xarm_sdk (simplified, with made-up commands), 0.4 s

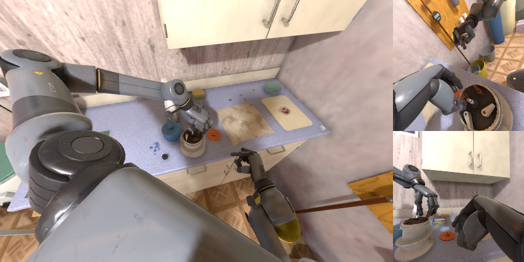R 404 18 139, 26 79 -55, 82 12 56, 0, tips 24 44 80, 23 47 124, 6 44 75, -13 40 67. L 444 213 141, -1 0 -100, -30 96 1, 28, tips 17 -25 124, 25 -68 125, 6 -70 124, -13 -40 66. Base. Head 30 54. Camera 114 36 644, 51 29 -81, 50 -87 0
right.set_servo_cartesian([403.6, 18.2, 139.2, 134.4, -37.8, 130.8])
right.set_gripper_position(0)
right.move_thumb(23.7, 43.9, 80.5)
right.move_index(23.5, 47.2, 123.8)
right.move_middle(5.6, 44.0, 75.1)
right.move_ring(-13.1, 40.2, 67.0)
left.set_servo_cartesian([444.5, 212.8, 140.7, 179.5, -0.6, -162.7])
left.set_gripper_position(244)
left.move_thumb(16.9, -24.9, 123.5)
left.move_index(25.4, -68.1, 124.9)
left.move_middle(5.6, -69.8, 124.3)
left.move_ring(-13.1, -39.8, 66.4)
base.move(0.0, 0.0, 0.0)
head.move(30.0, 53.9)

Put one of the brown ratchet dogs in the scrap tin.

right.set_servo_cartesian([403.5, 18.3, 139.2, 134.3, -37.8, 130.8])
right.move_thumb(23.7, 44.1, 80.1)
right.move_index(23.6, 47.6, 124.2)
right.move_middle(5.6, 43.3, 75.0)
right.move_ring(-12.6, 39.7, 67.2)
left.set_servo_cartesian([444.3, 212.5, 125.6, 179.5, -0.5, -162.8])
left.set_gripper_position(185)
left.move_thumb(16.9, -29.5, 123.0)
left.move_index(25.5, -64.7, 124.3)
left.move_middle(5.6, -65.7, 123.9)
left.move_ring(-13.3, -40.1, 66.4)
base.move(-0.1, 0.0, 0.0)
